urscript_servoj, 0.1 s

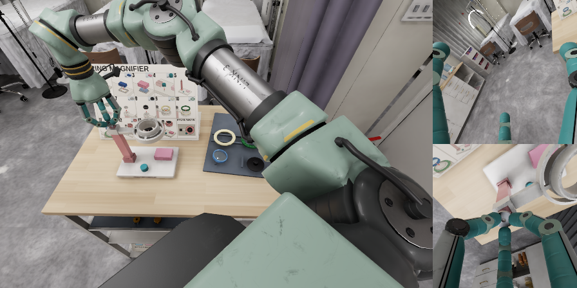R joints 106 7 -120 52 -88 96 20, 629 -79 1026, -1 0 -100, -98 19 1, 12, tips 0 -14 146, 12 8 146, -12 7 146. L joints -39 28 82 132 -85 71 -156, 259 476 1121, 96 -27 -10, -28 -94 -19, 142, tips 0 82 147, 71 -41 147, -71 -41 147. Torso joints 387. Base. Head -40 49. Camera 84 -48 1419, 50 -42 -75, -64 -77 0
servoj([1.8548, 0.1150, -2.0860, 0.9089, -1.5438, 1.6676, 0.3521]) # right
rq_move(233) # right
set_thumb([0.000, -0.014, 0.146]) # right
set_index([0.012, 0.008, 0.146]) # right
set_middle([-0.012, 0.007, 0.146]) # right
servoj([-0.6881, 0.4945, 1.4377, 2.2959, -1.4798, 1.2444, -2.7289]) # left
rq_move(0) # left
set_thumb([0.000, 0.082, 0.147]) # left
set_index([0.071, -0.041, 0.147]) # left
set_middle([-0.071, -0.041, 0.147]) # left
set_torso([0.387])
set_base([0.000, 0.000, 0.0000])
set_head([-0.6974, 0.8512])

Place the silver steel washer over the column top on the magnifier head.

servoj([1.8570, 0.1184, -2.0867, 0.9096, -1.5436, 1.6690, 0.3481]) # right
rq_move(255) # right
set_thumb([0.000, -0.010, 0.144]) # right
set_index([0.006, 0.004, 0.143]) # right
set_middle([-0.006, 0.003, 0.143]) # right
servoj([-0.6886, 0.4936, 1.4386, 2.2960, -1.4790, 1.2450, -2.7297]) # left
set_base([0.000, 0.000, 0.0002])
